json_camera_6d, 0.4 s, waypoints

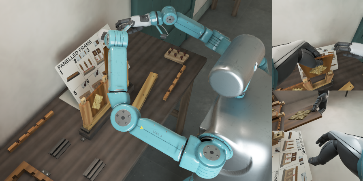R -56 -287 1439, -71 29 65, -70 -10 -71, 60, tips 15 9 124, 21 84 125, 4 85 125. L -95 -210 1293, 29 13 95, 86 39 -32, 3, tips 15 -36 125, 22 -53 125, 3 -56 125. Base. Camera 1239, 0 -65 -76
{"right": {"position": [-0.056, -0.287, 1.439], "rotation": [0.139, 0.953, -0.267, -0.695, -0.098, -0.712], "gripper": 0.060, "thumb": [0.015, 0.009, 0.124], "index": [0.021, 0.084, 0.125], "middle": [0.004, 0.085, 0.125]}, "left": {"position": [-0.095, -0.210, 1.293], "rotation": [0.413, -0.911, -0.004, 0.862, 0.393, -0.320], "gripper": 0.003, "thumb": [0.015, -0.036, 0.125], "index": [0.022, -0.053, 0.125], "middle": [0.003, -0.056, 0.125]}, "base": [0.000, 0.000, 0.000]}

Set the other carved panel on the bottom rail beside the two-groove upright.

{"right": {"position": [-0.056, -0.287, 1.439], "rotation": [0.139, 0.953, -0.267, -0.695, -0.098, -0.712], "gripper": 0.060, "thumb": [0.015, 0.009, 0.124], "index": [0.021, 0.084, 0.125], "middle": [0.004, 0.085, 0.125]}, "left": {"position": [-0.096, -0.192, 1.314], "rotation": [0.396, -0.918, 0.019, 0.874, 0.371, -0.314], "gripper": 0.000, "thumb": [0.019, -0.050, 0.120], "index": [0.021, -0.043, 0.121], "middle": [0.004, -0.053, 0.124]}, "base": [0.000, 0.000, 0.000]}
